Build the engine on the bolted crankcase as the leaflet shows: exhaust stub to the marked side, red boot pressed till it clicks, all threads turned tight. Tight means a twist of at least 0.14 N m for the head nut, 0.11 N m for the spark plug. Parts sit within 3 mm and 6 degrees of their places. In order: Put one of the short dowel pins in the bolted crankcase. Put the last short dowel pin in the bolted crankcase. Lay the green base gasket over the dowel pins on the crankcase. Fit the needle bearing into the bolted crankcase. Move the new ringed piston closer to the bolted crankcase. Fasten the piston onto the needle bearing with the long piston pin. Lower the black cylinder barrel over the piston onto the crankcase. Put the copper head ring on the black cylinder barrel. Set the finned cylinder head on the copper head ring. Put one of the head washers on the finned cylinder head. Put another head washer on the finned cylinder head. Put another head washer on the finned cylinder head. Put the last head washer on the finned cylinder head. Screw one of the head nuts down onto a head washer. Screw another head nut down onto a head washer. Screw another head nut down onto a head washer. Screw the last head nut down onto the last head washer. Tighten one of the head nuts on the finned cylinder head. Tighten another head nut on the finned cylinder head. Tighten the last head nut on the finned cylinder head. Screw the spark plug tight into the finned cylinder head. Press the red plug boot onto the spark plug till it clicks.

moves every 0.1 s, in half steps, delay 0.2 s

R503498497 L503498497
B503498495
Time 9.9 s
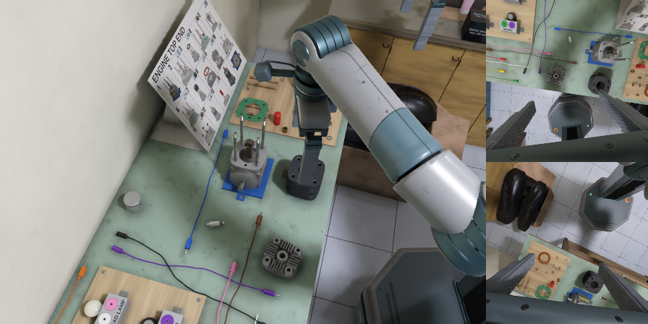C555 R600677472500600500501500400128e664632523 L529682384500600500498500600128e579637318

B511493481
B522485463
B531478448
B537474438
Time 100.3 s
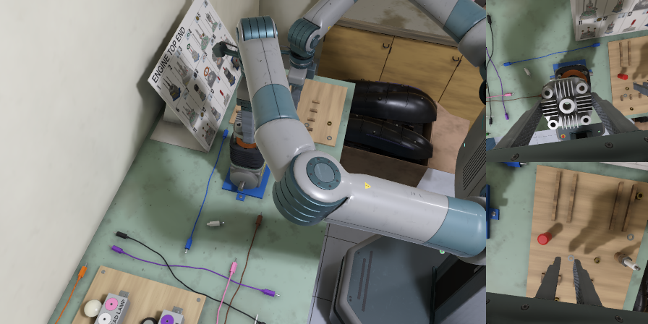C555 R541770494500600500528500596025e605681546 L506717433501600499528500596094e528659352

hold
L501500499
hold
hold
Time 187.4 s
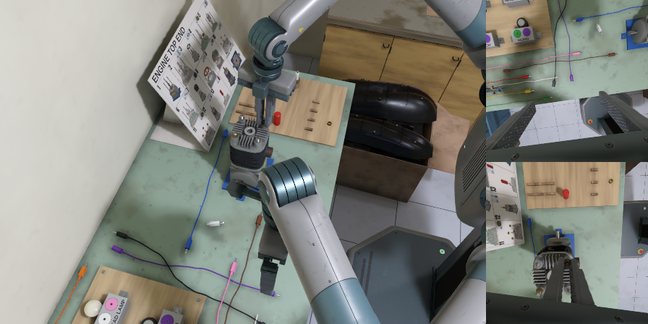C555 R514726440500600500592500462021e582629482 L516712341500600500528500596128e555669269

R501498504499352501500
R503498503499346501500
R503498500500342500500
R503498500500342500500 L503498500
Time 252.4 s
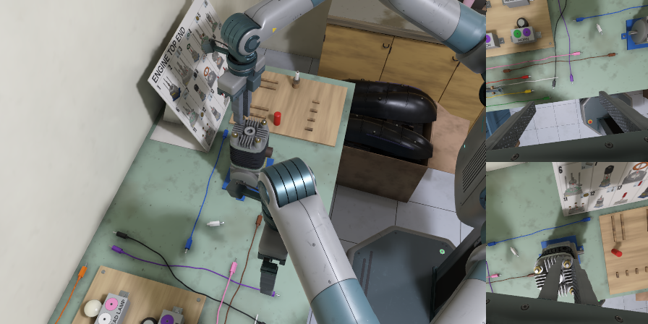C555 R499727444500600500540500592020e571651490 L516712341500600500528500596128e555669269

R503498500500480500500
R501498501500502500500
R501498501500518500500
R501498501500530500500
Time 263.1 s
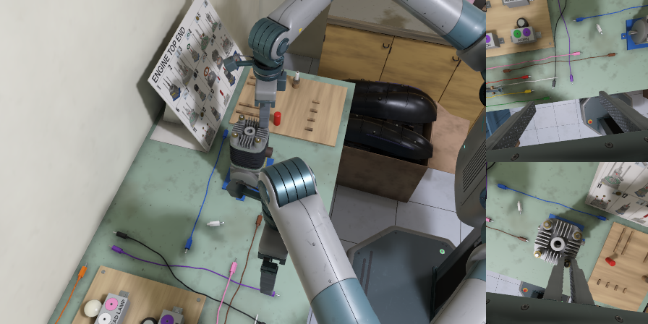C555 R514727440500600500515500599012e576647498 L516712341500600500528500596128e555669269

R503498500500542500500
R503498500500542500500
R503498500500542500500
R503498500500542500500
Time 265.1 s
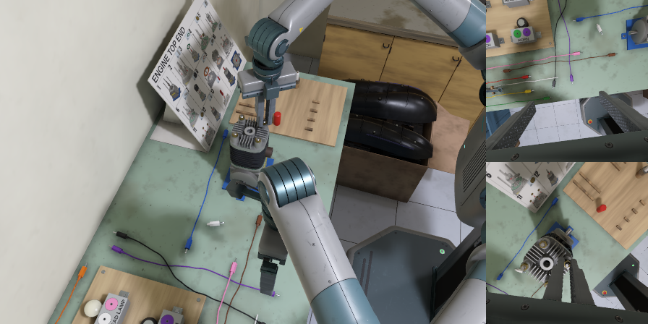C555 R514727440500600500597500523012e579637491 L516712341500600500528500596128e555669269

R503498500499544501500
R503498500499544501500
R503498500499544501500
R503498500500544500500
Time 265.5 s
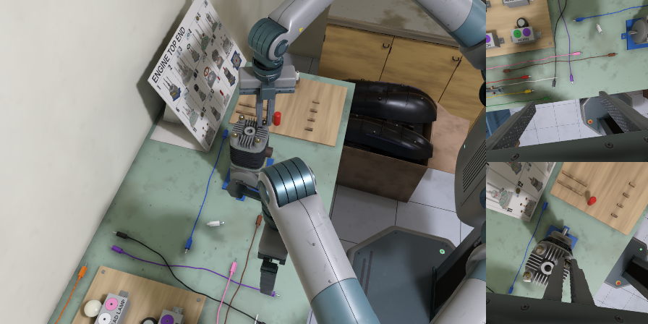C555 R514727440500600500600500499012e580635490 L516712341500600500528500596128e555669269

R503498500500544500500
R504498501500544500500
R504498501500544500500
R504498501500542500500
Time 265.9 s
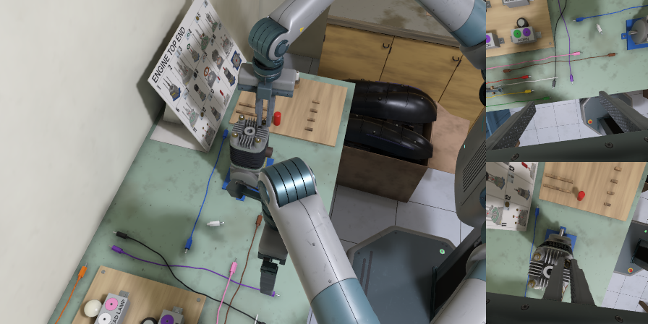C555 R514727440500600500597500476012e580633488 L516712341500600500528500596128e555669269

R503498503500532500500
hold
hold
hold
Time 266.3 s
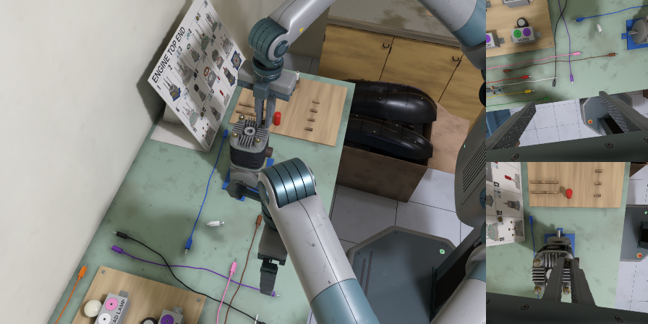C555 R513727440500600500590500457013e581632486 L516712341500600500528500596128e555669269

hold
R504498501500488500510
R504498501500468500506
R504498501500426500500
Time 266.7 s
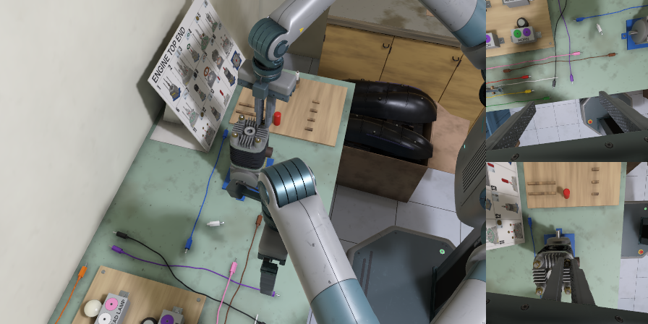C555 R514727440500600500590500456024e581632486 L516712341500600500528500596128e555669269

R503498503500388500500
R501498501500360500500
R501498501500348500500e482548530
R501498501500344500500
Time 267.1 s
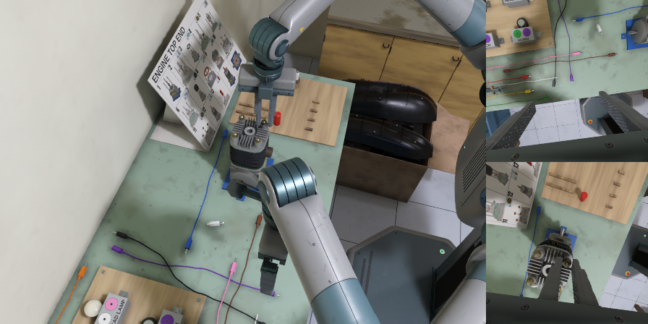C555 R514726440500600500600500508019e579637491 L516712341500600500528500596128e555669269

R503498503500342500500
R504500501500342500500
R503500503500342500500
R504498501499344501500e485544518
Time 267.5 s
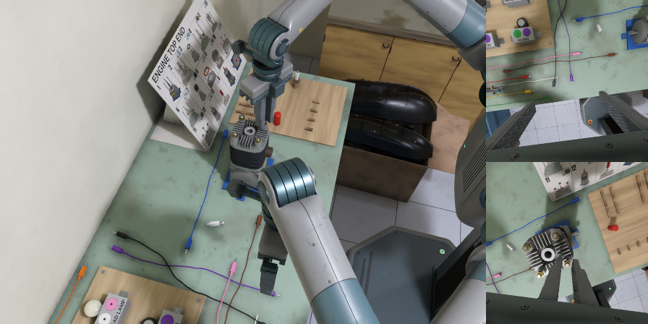C555 R514726440500600500556500583019e577644496 L516712341500600500528500596128e555669269

R501498501499352501500
R503498500499392501500
R504498501500440500481
R504498501500480500500
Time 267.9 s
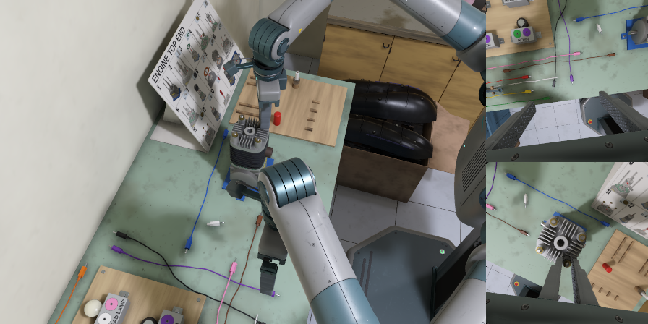C555 R514726440500600500477500597019e575650499 L516712341500600500528500596128e555669269

R503498500500500500500
R503498500500514500500
R503498500500524500500
R503498500500534500500
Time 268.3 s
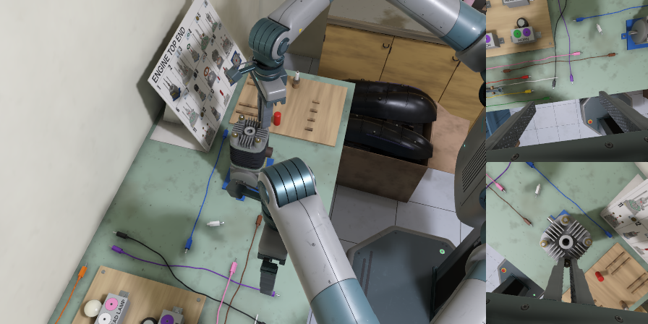C555 R514727440500600500470500595012e575651500 L516712341500600500528500596128e555669269

R504498501500540500500
R504498501500536500500
R503498500500528500500
R503498500500520500500
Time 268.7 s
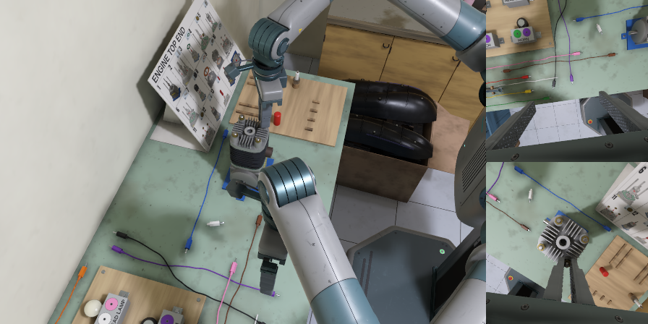C555 R514727440500600500487500599013e575650499 L516712341500600500528500596128e555669269

R503498500500518500500
R503498500500516500500
R503498500500516500500
R503498500500516500500
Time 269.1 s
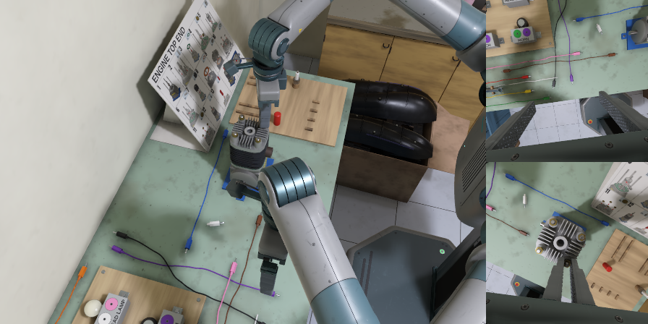C555 R514727440500600500497500600013e575649498 L516712341500600500528500596128e555669269

R503498500499518501500
R503498500499518501500
R503498500499516501500
R504498501500516500500
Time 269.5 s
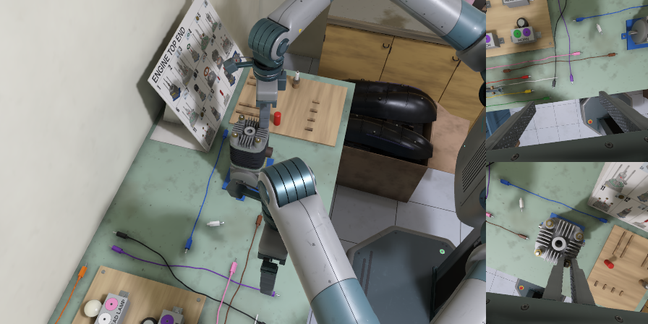C555 R514727440500600500505500600013e576649498 L516712341500600500528500596128e555669269

R504498501500518500500
R503498500500526500500
R503498500500534500500e500492492
R503498500500540500500
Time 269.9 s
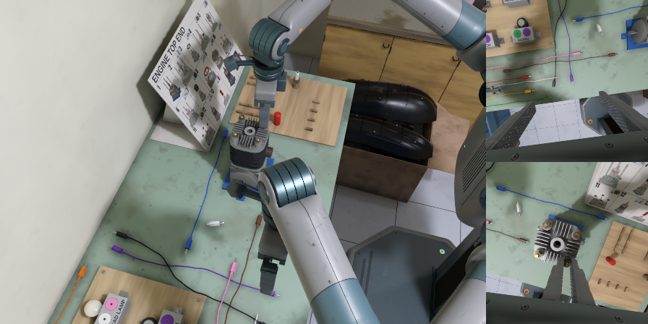C555 R514727440500600500514500599014e576648498 L516712341500600500528500596128e555669269

R503498500500542500500
R503498500500544500500
R503498500500544500500
R503498500499542501500
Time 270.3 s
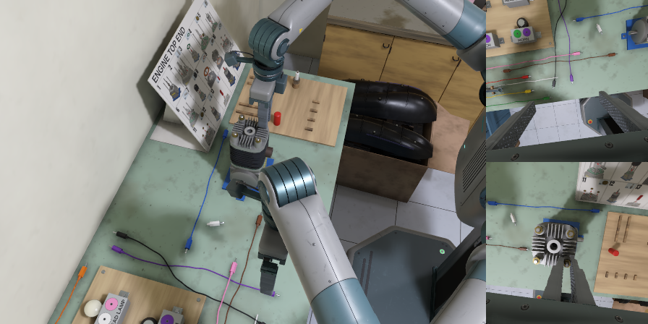C555 R514727440500600500536500593014e576646497 L516712341500600500528500596128e555669269

R503498500499542501500
R503498500499542501500
R501498501500542500500
R503498500500540500500
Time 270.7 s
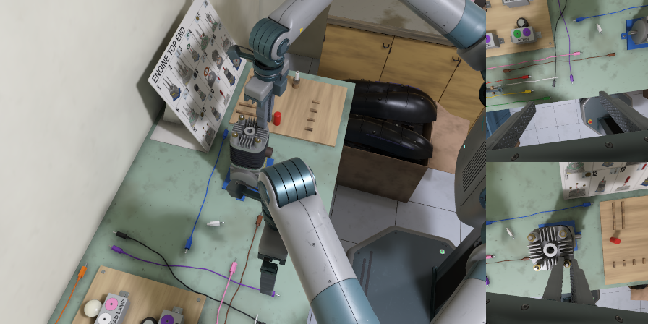C555 R514727440500600500556500583013e577645496 L516712341500600500528500596128e555669269

R501498501500540500500e500488486
R501498501500540500500
R501498501500542500500
R503498500500544500500
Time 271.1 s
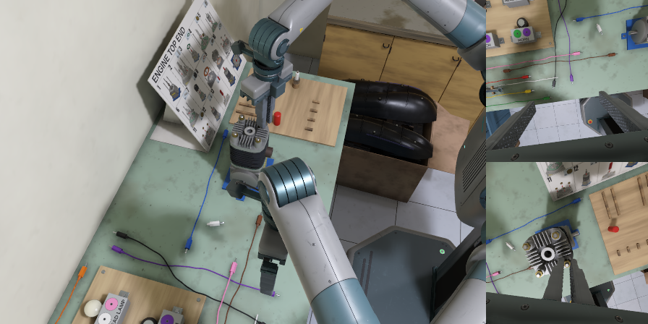C555 R514727440500600500575500566012e577642495 L516712341500600500528500596128e555669269

R503498500500544500500
R503498500500536500500
R501498501500528500500
R501498501499522501500
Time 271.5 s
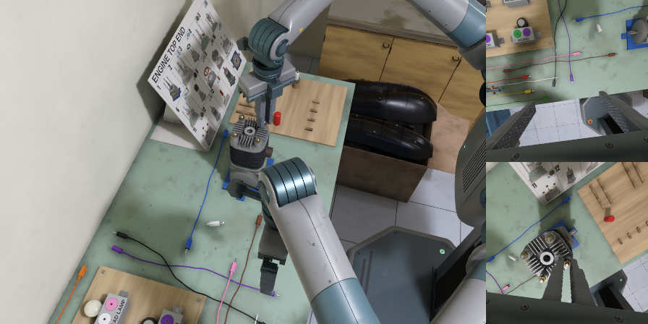C555 R514727440500600500588500548013e578640493 L516712341500600500528500596128e555669269

R501498501499518501500
R501498501499516501500
R503498503500518500500
R501498501500526500500
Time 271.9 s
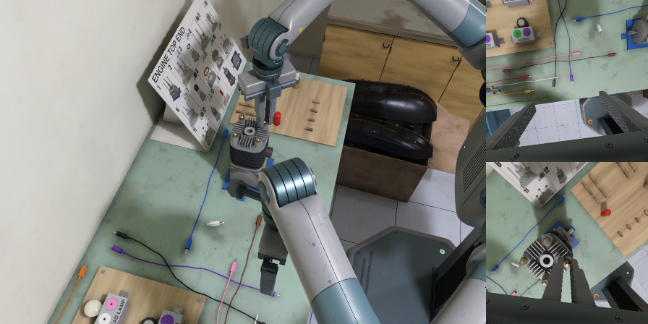C555 R514727440500600500592500539014e578639493 L516712341500600500528500596128e555669269

R503498500500534500500
R503498500500540500500
R503498500500542500500
R503498503500542500500
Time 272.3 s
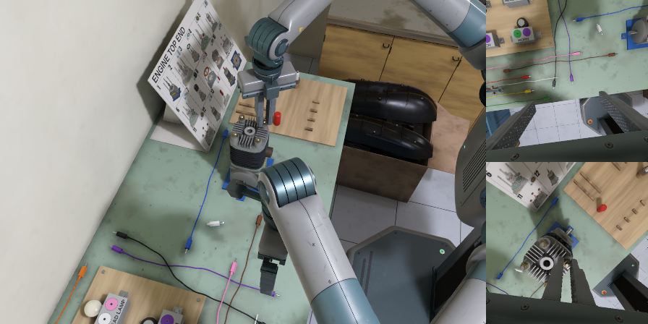C555 R514727440500600500596500526014e579639492 L516712341500600500528500596128e555669269

R503498503500542500500
R503498503500542500500
R503498503500542500500
R504498501500542500500
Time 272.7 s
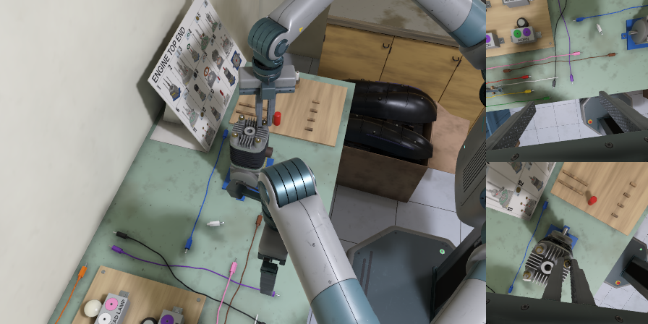C555 R514727440500600500600500500014e579636490 L516712341500600500528500596128e555669269

R503498500500542500500
R503498500501542501500
R503498500500540500500
R503498500500528500500
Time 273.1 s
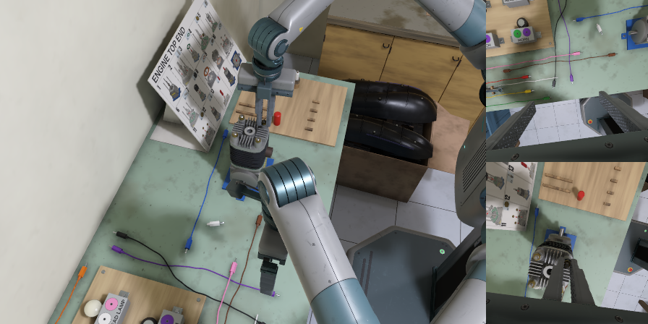C555 R514727440500600500597500475012e580634489 L516712341500600500528500596128e555669269

hold
hold
hold
hold
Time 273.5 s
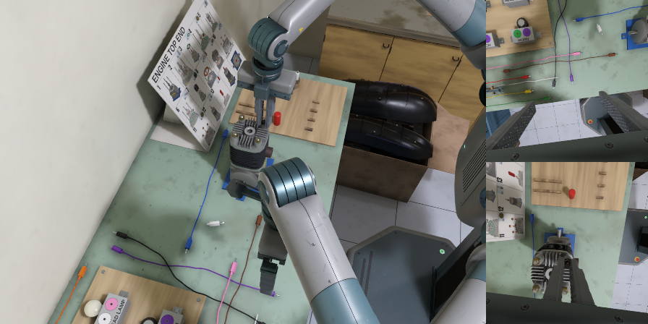C555 R514727440500600500593500465012e580633487 L516712341500600500528500596128e555669269

hold
hold
R506498503
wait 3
R506498503500468500510
R506498503500432500507
R504498501500390500500
R501498501500366500500
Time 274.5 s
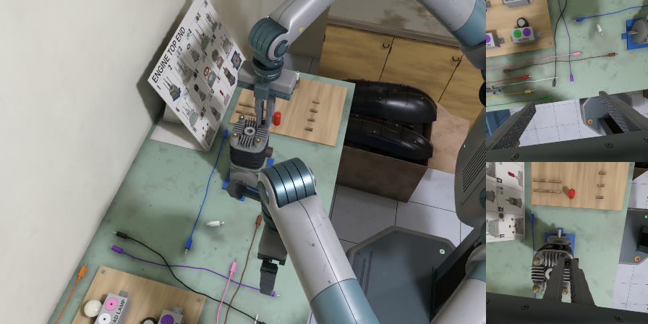C555 R514727440500600500594500467021e580633488 L516712341500600500528500596128e555669269

R501498501500352500500e483546528
R503498503500346500500
R504498501500344500500
R504498501500342500500
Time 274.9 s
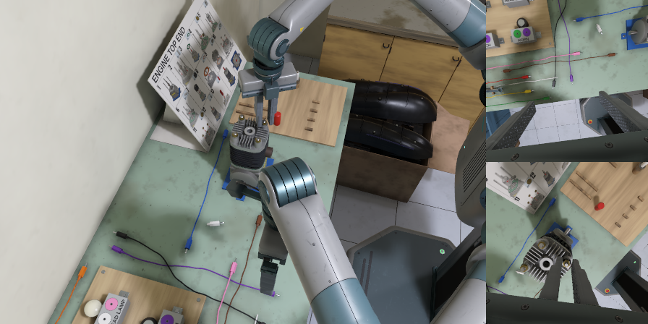C555 R514726440500600500590500544019e578641494 L516712341500600500528500596128e555669269

R501500501500342500500
R501500501500350500500e486544517
R501498501499392501500
R503498503499442501481
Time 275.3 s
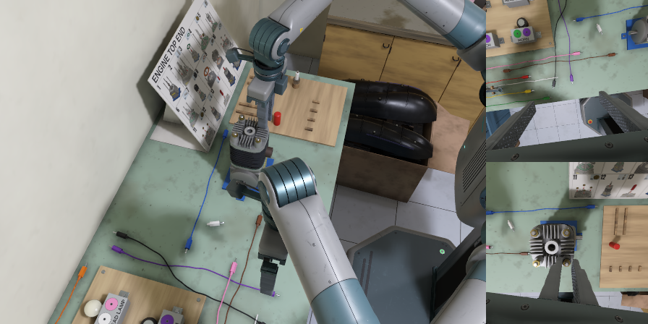C555 R514727440500600500521500598019e576648498 L516712341500600500528500596128e555669269

R504498501500482500500
R504498501500504500500
R504498501500520500500
R504498501500532500500
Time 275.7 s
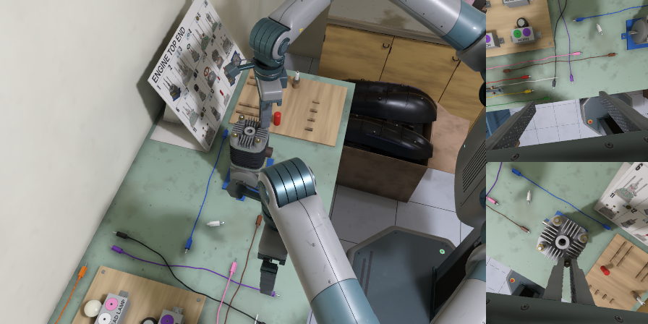C555 R514727440500600500486500599012e575650499 L516712341500600500528500596128e555669269

R504498501500540500500
R504498501500494500500
hold
R501498501
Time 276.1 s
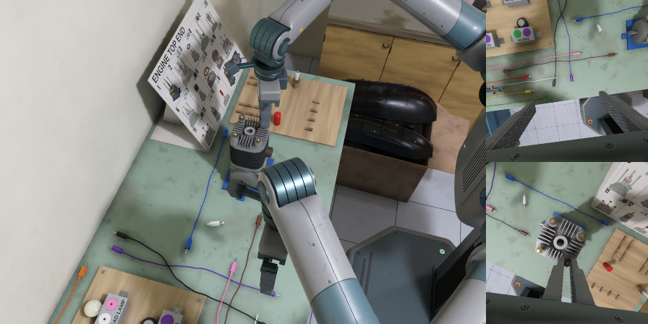C555 R514727440500600500500500600013e576649499 L516712341500600500528500596128e555669269

R501498501
hold
R501498501500502500510
R501498501500502500507
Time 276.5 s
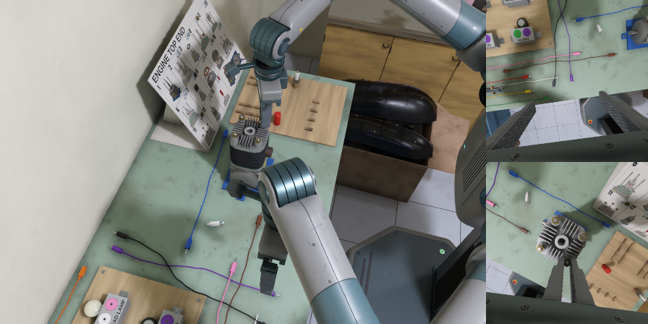C555 R514727440500600500490500599012e575650499 L516712341500600500528500596128e555669269

hold
hold
R504494501
R504482501
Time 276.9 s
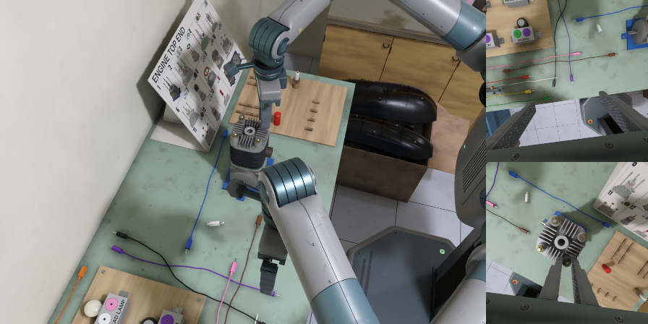C555 R514727440500600500491500600019e575650499 L516712341500600500528500596128e555669269

R499472499
R477466489499504501500
R455470475500508500500
R426482461501516501500
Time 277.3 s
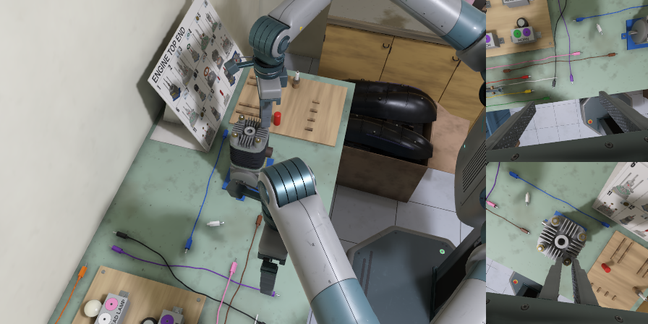C555 R513724440500600500491500600019e575649498 L516712341500600500528500596128e555669269

R411494451501520501500
R416508457501518501500
R436518468500514503500
R466526483
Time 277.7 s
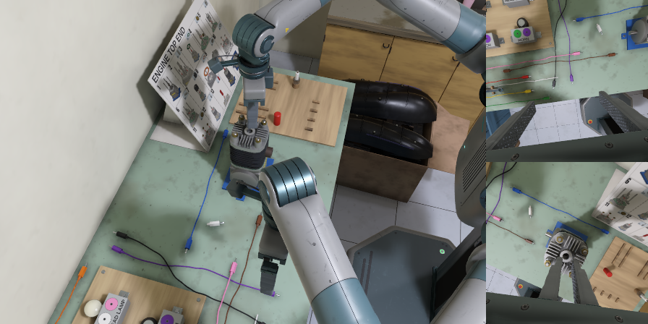C555 R501721434500600500499500600019e569652484 L516712341500600500528500596128e555669269

R486528494
R497520500
hold
R503504500500500500500
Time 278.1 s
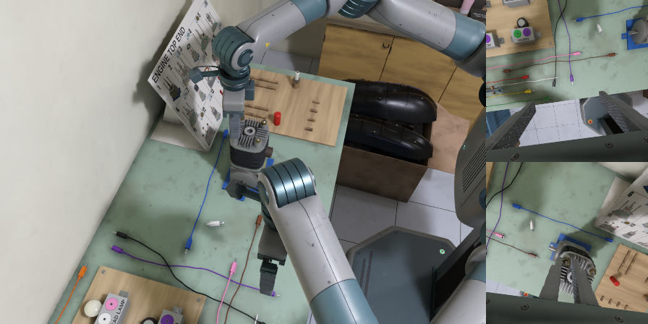C555 R495725430500600500504500600019e566656479 L516712341500600500528500596128e555669269

hold
hold
hold
R506498500500498500500
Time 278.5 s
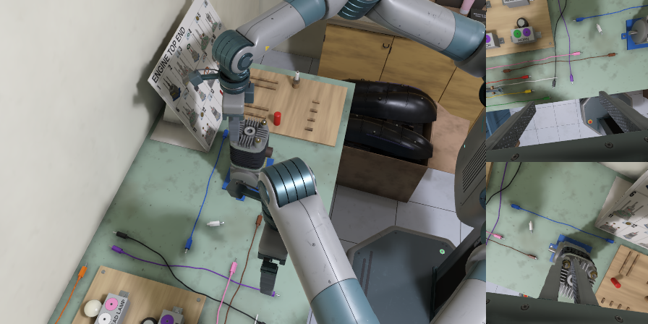C555 R495727430500600500504500600019e566656479 L516712341500600500528500596128e555669269

R504498499500498500481
R504496499500500500500
R504496499500506500500
R503496500500518500500
R503496500500530500500
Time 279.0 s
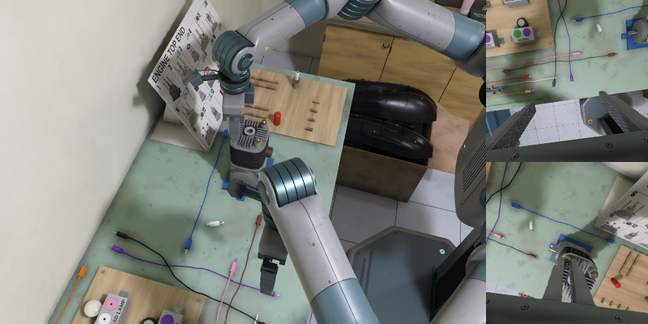C555 R495727430500600500504500600012e566656479 L516712341500600500528500596128e555669269

R503496500500538500500
R503496500500542500500
R504496501500542500500
R504496501500544500500
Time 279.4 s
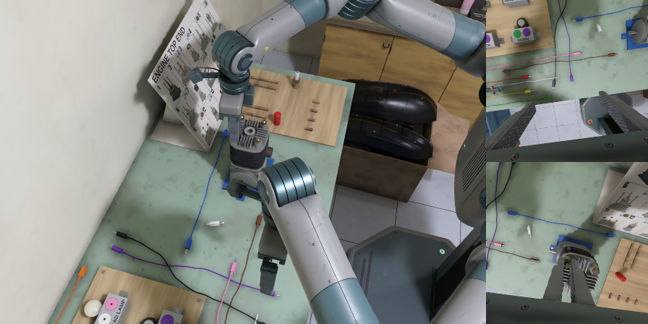C555 R495727430500600500522500598012e566655478 L516712341500600500528500596128e555669269

R503496500500544500500
R503496500500544500500
R503496500500544500500e500494486
R503496500499542501500
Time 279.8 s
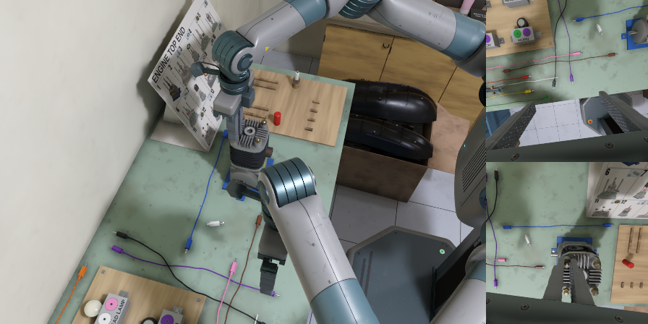C555 R495727430500600500544500590012e566654478 L516712341500600500528500596128e555669269

R503496500499542501500
R503496500500544500500
R503496500500544500500
R503496500499544501500
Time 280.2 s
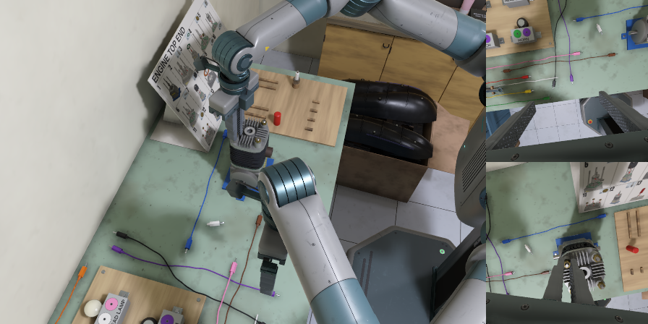C555 R495727430500600500564500577012e567653477 L516712341500600500528500596128e555669269

R503496500499544501500
R503496500499544501500
R503496500499544501500
R503496500499544501500
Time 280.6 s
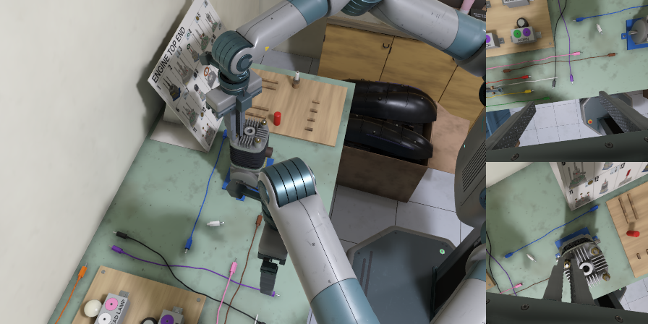C555 R495727430500600500580500559012e567652476 L516712341500600500528500596128e555669269

R503496500500544500500
R503496500500544500500
R503496500500544500500
R503496500499544501500
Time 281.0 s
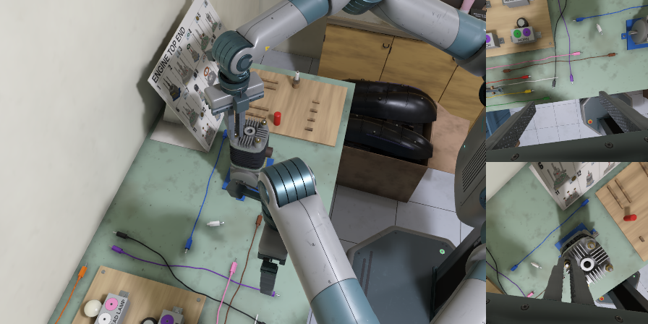C555 R495727430500600501592500539012e567650475 L516712341500600500528500596128e555669269

R503496500499546501500
R503496500499546501500
R503496500499546501500
R503496500500544500500
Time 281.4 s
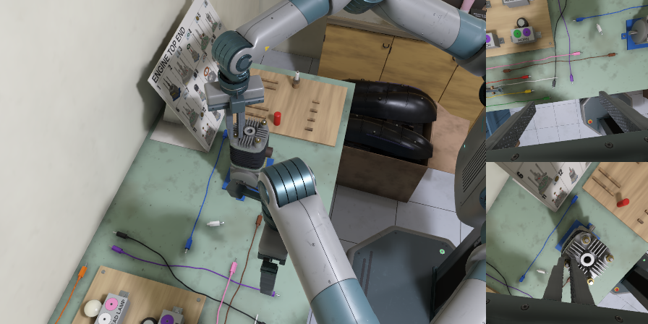C555 R495727430500600500599500516012e568649475 L516712341500600500528500596128e555669269

R503496500500544500500
R503496500500544500500
R503496500499546501500
R503496503499546501500
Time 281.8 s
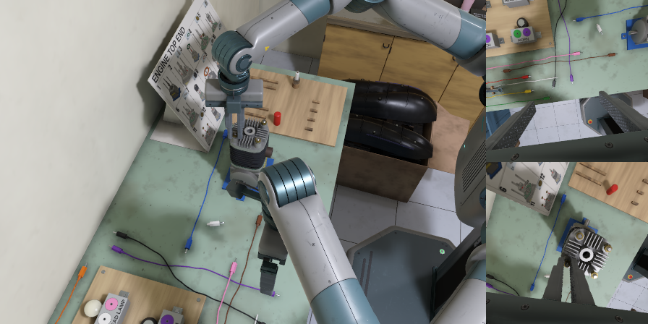C555 R495727430500600500600500492013e568648474 L516712341500600500528500596128e555669269

R503496503500544500500e503494486
R503496503500544500500
R503496503500544500500
R504496501500544500500
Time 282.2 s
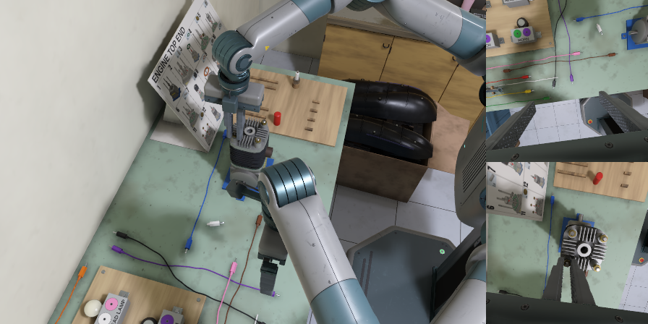C555 R495727430500600500595500468014e569646472 L516712341500600500528500596128e555669269

R504496501500542500500
R504496501500540500500
R504496501500528500500
R504496501500516500500
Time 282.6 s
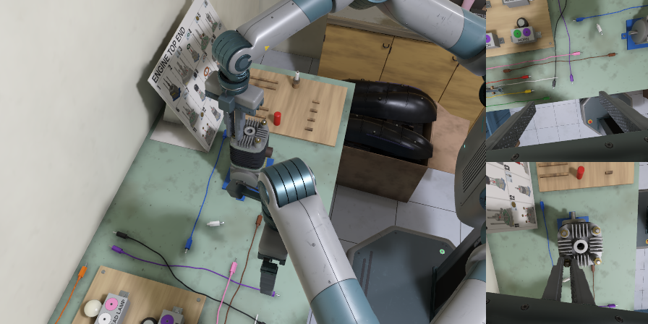C555 R495727430500600500584500446014e569645471 L516712341500600500528500596128e555669269

hold
hold
hold
hold
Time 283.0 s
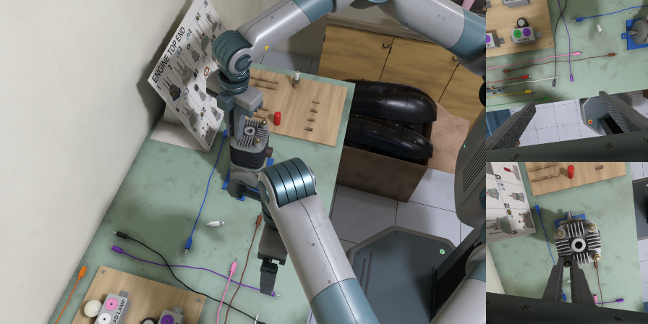C555 R495727430500600500580500440013e569645471 L516712341500600500528500596128e555669269

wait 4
R504494501500496500510
R504494501500484500506
R504496501500442500500
R504500501500398500500
R503500503500362500500
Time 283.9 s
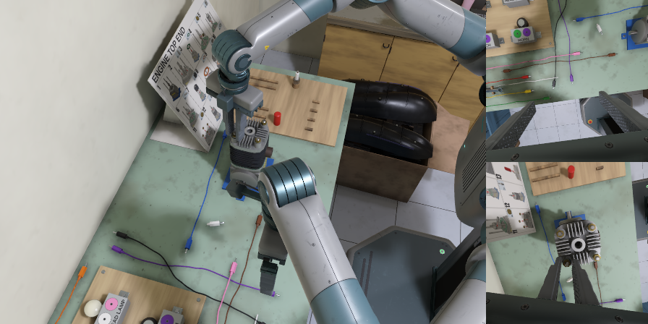C555 R495726430500600500583500444019e569645471 L516712341500600500528500596128e555669269

R501500501500348500500
R503498503499344501500
R503498503499344501500
R503498503499342501500
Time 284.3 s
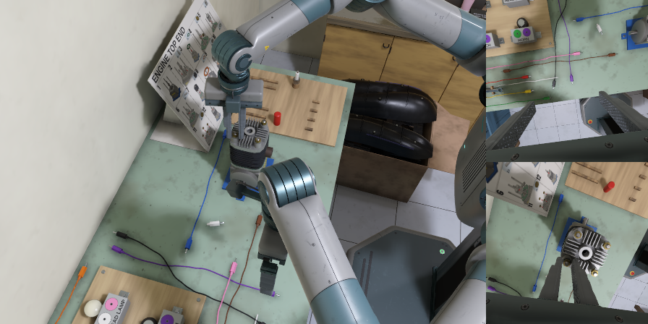C555 R495726430501600500599499515019e567650475 L516712341500600500528500596128e555669269

R503498503500350500500
R503498503500392500500
R503498500500442500481
R503498500501484501500
